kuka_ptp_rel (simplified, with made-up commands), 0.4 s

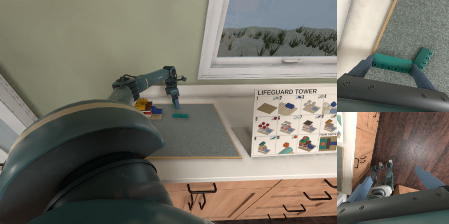R joints -16 143 44 84 -39 106 -150, 385 -272 465, 0 0 -100, 0 -100 0, 110. L joints 63 68 -60 50 -92 78 -42, 486 623 63, 21 -7 -98, -35 -94 -1, 95. Torso joints 458. Base. Head 57 37. Camera 77 73 499, 43 67 -60, 84 -54 0

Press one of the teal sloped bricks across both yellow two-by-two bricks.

R: PTP_REL {A1 -0.08, A2 0.05, A3 0.00, A4 -0.09, A5 0.00, A6 -0.01, A7 -0.04}
L: PTP_REL {A1 -5.81, A2 17.73, A3 1.54, A4 12.33, A5 10.94, A6 2.56, A7 -10.76}
L: GRIP(84.6)
